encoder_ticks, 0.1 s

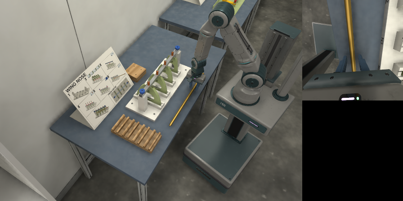R joints 70 33 -8 142 34 6 -124, 125 -303 29, -2 -1 -100, 23 -97 0, 34. Torso joints 530. Base. Camera 1114 244 1255, -46 -43 -78, -68 73 0
2843,2429,1957,3659,2439,2118,639,34,530,0,0,2048

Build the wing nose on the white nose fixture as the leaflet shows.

2877,2458,1994,3655,2443,2085,633,34,530,0,0,2048
